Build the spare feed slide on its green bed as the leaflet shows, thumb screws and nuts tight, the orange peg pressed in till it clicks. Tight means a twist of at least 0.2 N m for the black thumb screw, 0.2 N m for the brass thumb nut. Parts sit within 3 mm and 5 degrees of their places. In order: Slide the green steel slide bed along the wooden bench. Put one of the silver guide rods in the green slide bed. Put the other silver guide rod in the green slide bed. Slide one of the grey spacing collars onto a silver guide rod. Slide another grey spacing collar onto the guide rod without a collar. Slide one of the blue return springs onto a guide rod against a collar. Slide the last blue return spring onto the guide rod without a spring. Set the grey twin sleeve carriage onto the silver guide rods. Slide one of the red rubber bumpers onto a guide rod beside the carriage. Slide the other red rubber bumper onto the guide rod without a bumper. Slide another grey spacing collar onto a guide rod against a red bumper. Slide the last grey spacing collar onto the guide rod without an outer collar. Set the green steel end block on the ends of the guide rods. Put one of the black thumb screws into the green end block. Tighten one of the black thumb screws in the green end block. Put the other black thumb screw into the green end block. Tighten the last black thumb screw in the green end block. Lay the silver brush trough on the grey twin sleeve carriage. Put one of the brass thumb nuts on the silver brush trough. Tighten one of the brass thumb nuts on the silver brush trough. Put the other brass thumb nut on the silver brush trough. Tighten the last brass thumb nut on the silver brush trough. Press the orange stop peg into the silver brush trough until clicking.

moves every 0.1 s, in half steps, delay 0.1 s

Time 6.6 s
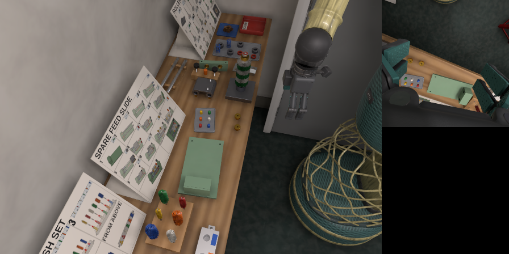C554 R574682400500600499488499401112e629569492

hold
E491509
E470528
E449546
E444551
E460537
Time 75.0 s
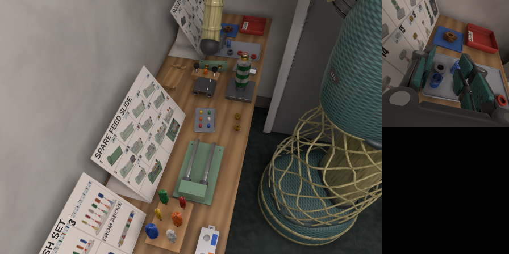C554 R521730547521549584597500475042e529591540

R498536500e483536495
R500528502e487528496
R502518500e494518501
R502510498
R500504498
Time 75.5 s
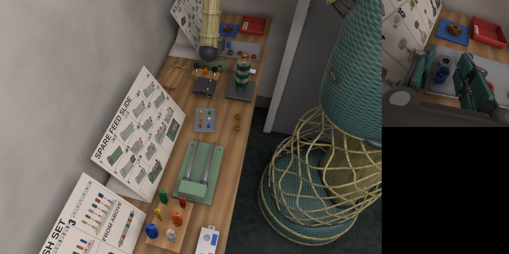C554 R520739547521549585597500475042e526598539

hold
R500500500
R500500500500500500460
R500500500500500500460
R500498498500500500460
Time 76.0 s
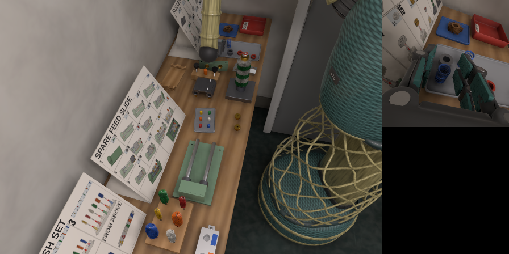C554 R520740547521549584597500475036e525599539

hold
hold
R502500500
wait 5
R500482498
R499464492498500502500
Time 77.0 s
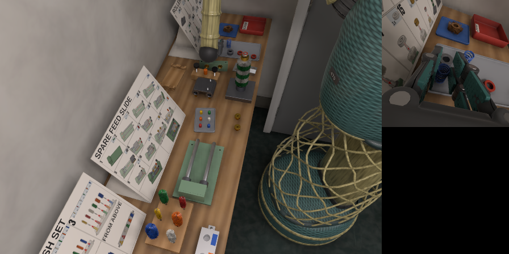C554 R520740547521549584597500475022e525599539

R497448464489500504500e532448516
R494436434476500504500e548438530
R487430411467500506500e560432537
R485432397463500509500e563440541
R483438389461502509500e558456540
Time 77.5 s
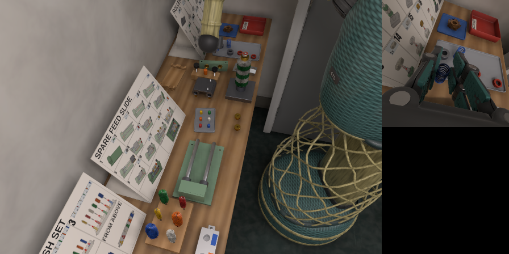C554 R518725534518563575597500476022e536584544

R482448385457502510500e552470539
R481470379455500511500e535490534
R480490373455500511500e515512528
R477500370453500509500e504524524
R477502368451500511500e500526522
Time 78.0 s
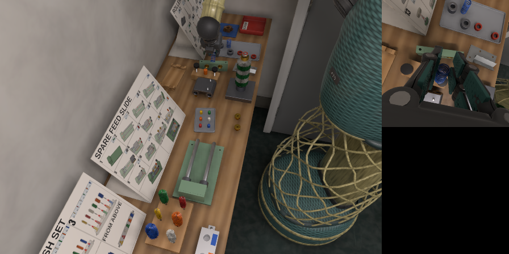C554 R513714502510588545597501476022e546578552

R479502368451500511500e494532520
R481502367451500511500e489538516
R479502368451500511500e486540513
R479506370451500511500e481542508
R480518372451500511500e471550499
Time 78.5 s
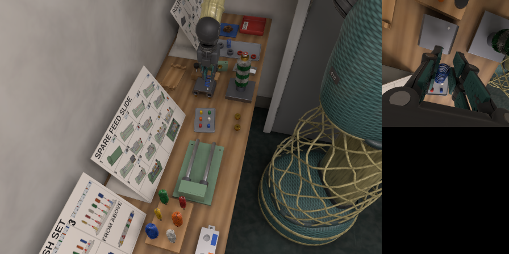C554 R507714466500600504597501476022e543586554

R480530373451500511500e464558491
R480538375453500511500e459562485
R482540381456500512500e455570480
R486542405463500509500e459566479
R491540432475500507500e468558484
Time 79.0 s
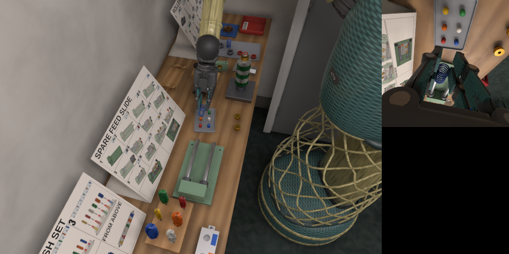C554 R501721432490593464597501476022e531600549

R495532462485500505500e480544490
R499524486e489526494
R501512496e496512499
Re498506500
hold
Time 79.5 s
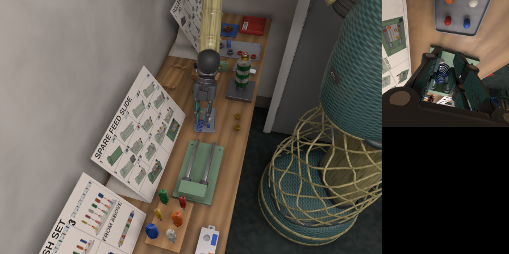C554 R500729422487587452597501476022e526609546

hold
R498526500498500500500
R498548502496502501500
R498552502496502501500
R498542502496500501500
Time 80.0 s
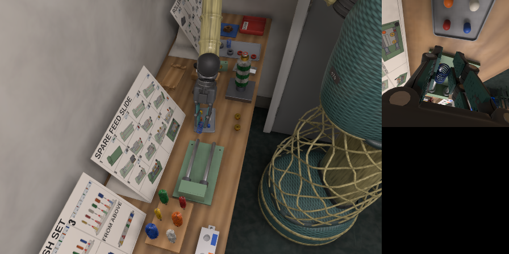C554 R499734422487586451597501475022e525614546

R500532500
R500522498
R500512498
hold
hold
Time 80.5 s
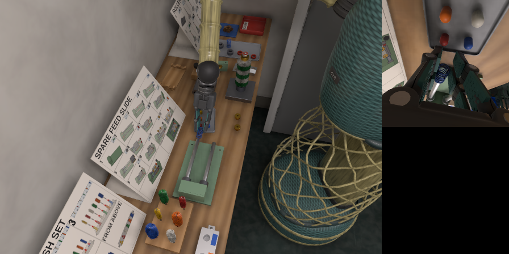C554 R499743422487586450597500475022e523621546

hold
R499500496
R499500494
R499500492
R498500488
